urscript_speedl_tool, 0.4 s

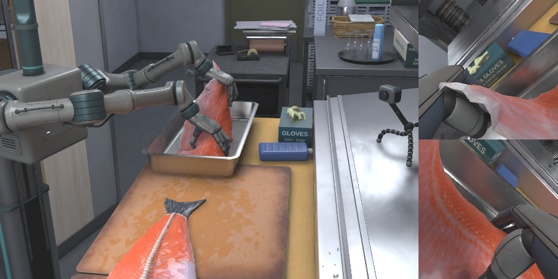R -14 685 1625, -3 100 0, 99 3 -14, 93, tips 15 -4 122, 22 101 120, 4 107 120, -12 106 119, -28 100 99. L 49 585 1804, 14 99 6, -98 13 18, 5, tips 15 -39 121, 20 -60 122, 5 -58 122, -12 -55 120, -28 -55 107. Camera 1626, -1 37 93, 100 2 0

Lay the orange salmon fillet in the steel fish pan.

speedl(in_tool([-0.001, 0.000, -0.005, 0.00, 0.00, 0.00]), a=5) # right
rq_move(62) # right
set_thumb([0.000, 0.024, 0.000]) # right
set_index([-0.002, -0.020, 0.002]) # right
set_middle([0.000, -0.020, 0.004]) # right
set_ring([0.000, -0.020, 0.001]) # right
set_little([0.000, -0.018, 0.009]) # right
speedl(in_tool([0.000, 0.000, 0.000, 0.00, 0.00, 0.00]), a=5) # left
rq_move(255) # left
set_thumb([0.000, 0.000, 0.000]) # left
set_index([0.000, 0.000, 0.000]) # left
set_middle([0.000, 0.000, 0.000]) # left
set_ring([0.000, 0.000, 0.000]) # left
set_little([0.000, 0.000, 0.000]) # left
